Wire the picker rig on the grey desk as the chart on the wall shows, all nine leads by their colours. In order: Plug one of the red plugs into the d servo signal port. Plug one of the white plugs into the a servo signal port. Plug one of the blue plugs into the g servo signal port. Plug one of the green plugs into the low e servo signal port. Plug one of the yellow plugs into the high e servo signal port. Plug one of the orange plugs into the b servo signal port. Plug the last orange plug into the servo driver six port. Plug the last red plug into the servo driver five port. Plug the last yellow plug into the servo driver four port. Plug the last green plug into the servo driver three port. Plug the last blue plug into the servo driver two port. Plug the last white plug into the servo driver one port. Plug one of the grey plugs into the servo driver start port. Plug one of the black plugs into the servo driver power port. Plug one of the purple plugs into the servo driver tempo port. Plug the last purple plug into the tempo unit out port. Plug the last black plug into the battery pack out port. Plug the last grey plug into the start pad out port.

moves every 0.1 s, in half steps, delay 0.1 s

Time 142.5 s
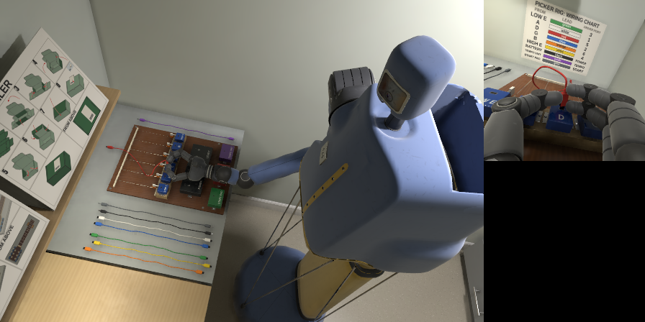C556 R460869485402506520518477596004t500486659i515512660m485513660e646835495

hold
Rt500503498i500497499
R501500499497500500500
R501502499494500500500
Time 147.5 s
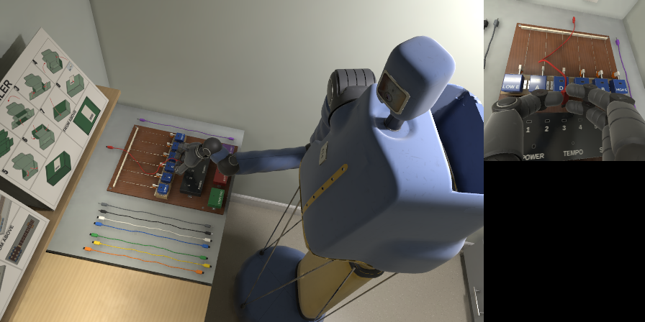C556 R474861482451585520521489597004t500486658i515512660m485513661e615839498

R540508501471488454500e449490532
R549516494472480463500e490514461
R560530491481474480500e532526418
R558542491493478496500
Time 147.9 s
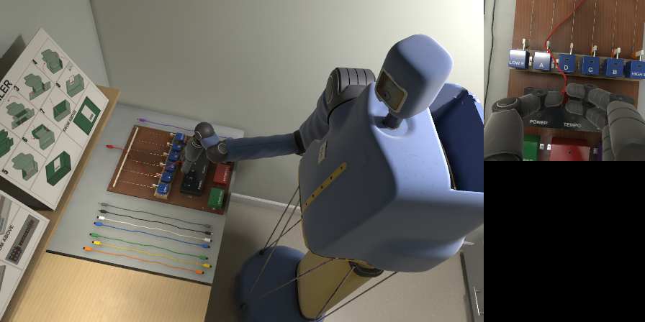C556 R483865481475597498509504600004t500486658i515512660m485513661e613840494

R542542493505486510500
R524532498512494514500
R513522498512498511500t500506498e532510404
R504512501509500505500e517506434
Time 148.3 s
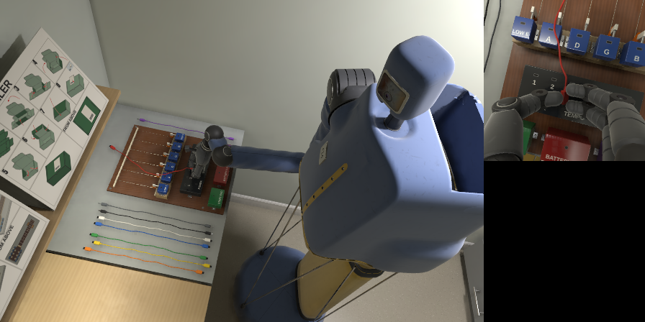C556 R491872480469595497499503600004t500486658i515512660m485514661e624844470

R501506501e507502469
Rt500505498i500495497e503500497
Rt500503498i500496497m500494496
hold
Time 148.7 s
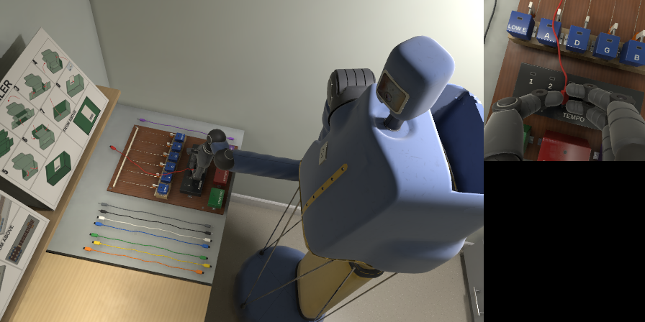C556 R491874480468595499499500600004t500486658i515512660m485514661e625844467

hold
R501498499i500496498
R501502499
R501506499
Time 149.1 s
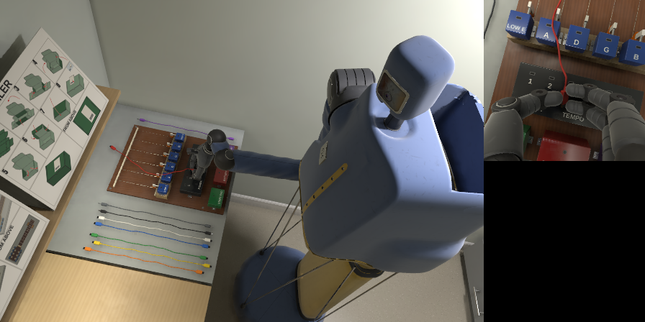C556 R491874480468595500499500600004t500486658i515512660m485513660e625845466

R503508497
R503508497
R503508497
R501508499
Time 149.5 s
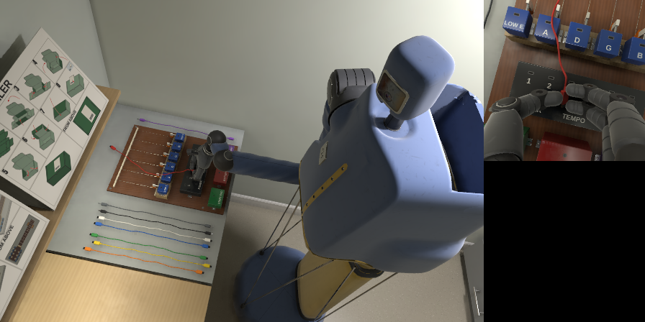C556 R491877480468595499499500600004t500486658i515511660m485513660e624845459

R501496499t500504499
hold
hold
Rt500505498
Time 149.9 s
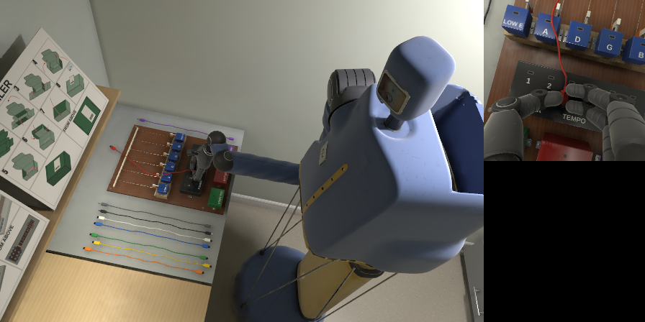C556 R491877480468595500499500600004t500486658i515512660m485514660e625845461

hold
hold
Rt500504498m500495497
Rt500501499i500499499m500498499
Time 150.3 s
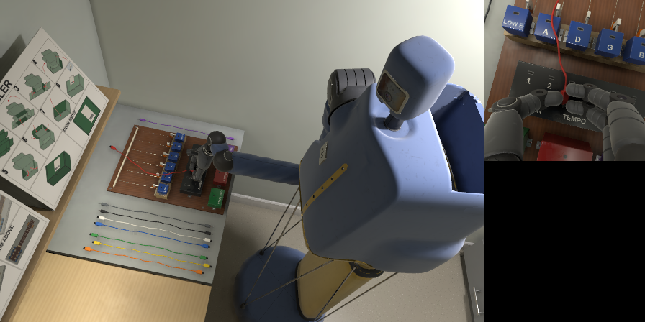C556 R491877480468595500499500600004t500486658i515512660m485514660e625845461

R501496501500502503500t500499500i500501500m500501500
Rt500498500i500502500m500502500
R501496496500500500500t500496500i500504500m500504500
Rt500495500i500505500m500505500
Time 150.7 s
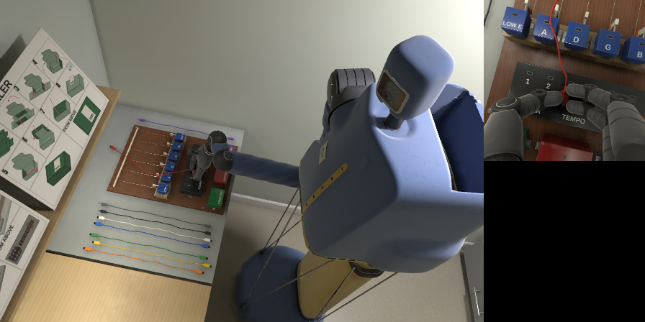C556 R491876481467594499500500600006t500485658i515512660m485514660e624845456

Rt500495500i500507500m500505500
hold
hold
hold
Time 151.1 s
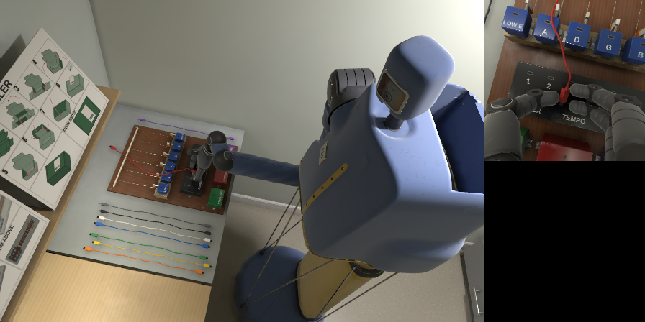C556 R491876480467594499499500600018t500479658i515520660m485520660e624845459

hold
hold
hold
hold
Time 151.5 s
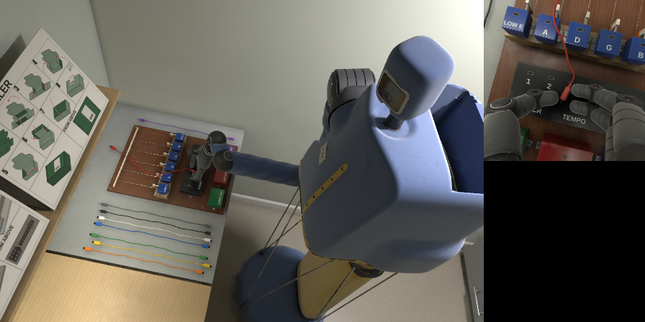C556 R491876480467594500499500600019t500479658i515520661m485520660e624845459

hold
R496496499500506497500
R494498500500510492500
R494500503500512489500
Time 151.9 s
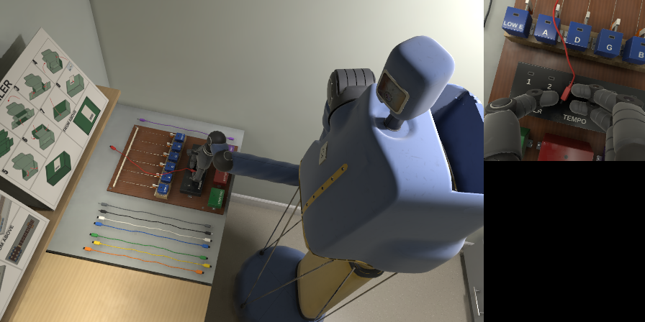C556 R491876480468595500501500600019t500479658i515520661m485520660e624845462

R496500504498512490500
R494498500498512490500
R497498497497512489500
R496498499497512489500
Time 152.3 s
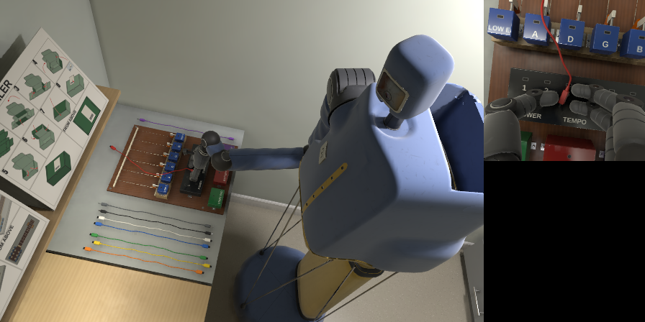C556 R489877481477597503511500599019t500479658i515520661m485520660e618840492

R494498500498512490500
R497498500498508493500
R500500500
hold
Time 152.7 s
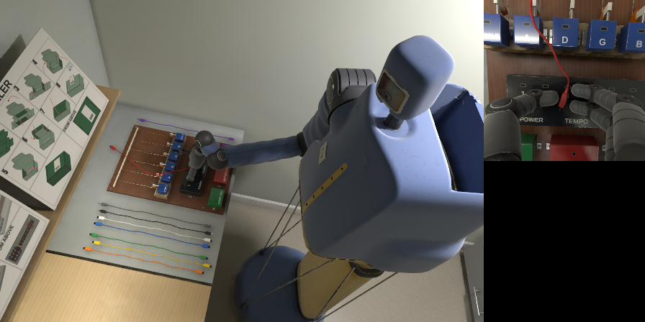C556 R488878482483598503519500598019t500479658i515520661m485520660e613838499

hold
hold
Rt500505500i500495499m500496500
Rt500506500m500495500
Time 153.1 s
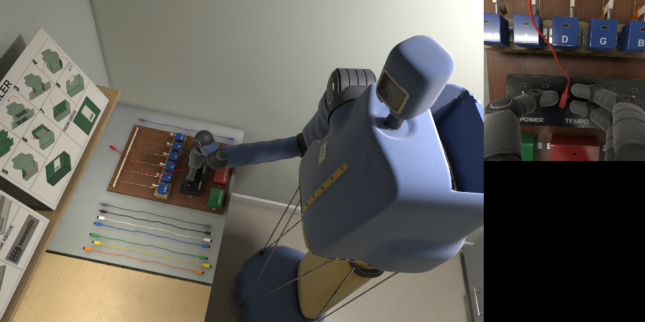C556 R488878481483598503518500598019t500479658i515520660m485520660e614838499

Ri500495499m500500501
Rt500503500i500495500m500501500
Rt500502500i500496500
Rt500503500i500496500
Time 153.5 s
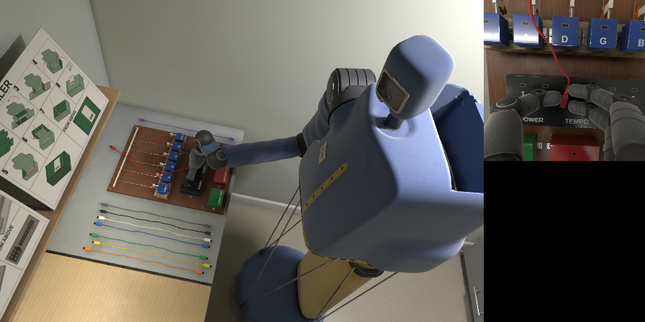C556 R488878481483598503518500598009t500485658i515514660m485518660e614839499

Ri500495500
Rt500503500i500495500
Rt500499500i500500499m500500501
Rt500500499i500500498m500498499
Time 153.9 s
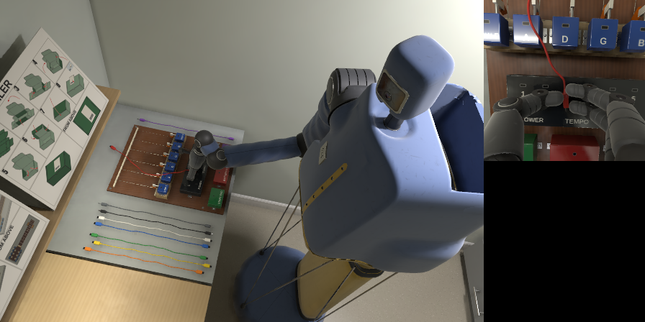C556 R488878481483598503518500598005t500487658i515511661m485519660e614839499

Rt500502498i500498498m500496499
Rt500503498
R501496499t500503499i500497499
Rt500503499i500496499
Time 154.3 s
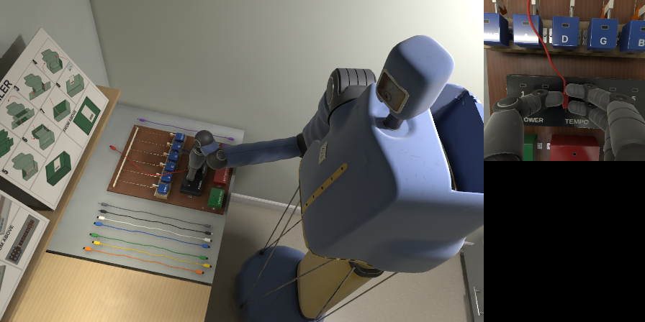C556 R488878481483598503518500598004t500487657i515511660m485517659e614839499

hold
Ri500496498m500498499
Rt500504499m500497499
hold
